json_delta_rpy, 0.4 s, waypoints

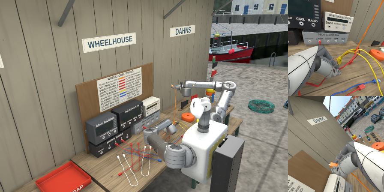R 629 -558 500, 98 0 -21, 0 -100 0, 3, tips 16 37 134, 17 62 135, 7 49 67, -11 47 60. L 548 -423 95, -3 -68 -73, -100 4 0, 0, tips 17 -40 135, 18 -58 136, 7 -47 80, -11 -43 71. Base. Camera -372 992 1168, 62 -69 -38, -75 -66 -3

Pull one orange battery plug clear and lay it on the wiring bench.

{"right": {"position": {"x": 6.4, "y": -32.6, "z": 29.6}, "rotation": {"roll": -0.1, "pitch": -2.1, "yaw": -1.5}, "grip": 0.00, "thumb": {"thumb_x": 3.9, "thumb_y": 18.5, "thumb_z": -6.0}, "index": {"index_x": 2.6, "index_y": -15.5, "index_z": -6.0}, "middle": {"middle_x": -0.1, "middle_y": 0.1, "middle_z": -0.6}, "ring": {"ring_x": 0.0, "ring_y": 0.7, "ring_z": -0.8}}, "left": {"position": {"x": 1.3, "y": 23.1, "z": -5.4}, "rotation": {"roll": 0.1, "pitch": 0.0, "yaw": 0.0}, "thumb": {"thumb_x": 2.7, "thumb_y": -20.7, "thumb_z": -7.2}, "index": {"index_x": 3.4, "index_y": 20.0, "index_z": -8.0}, "middle": {"middle_x": 0.0, "middle_y": 0.0, "middle_z": -1.4}, "ring": {"ring_x": 0.0, "ring_y": -0.5, "ring_z": -1.0}}, "base": {"forward": -0.1, "left": 0.0, "turn_left": 0.0}}
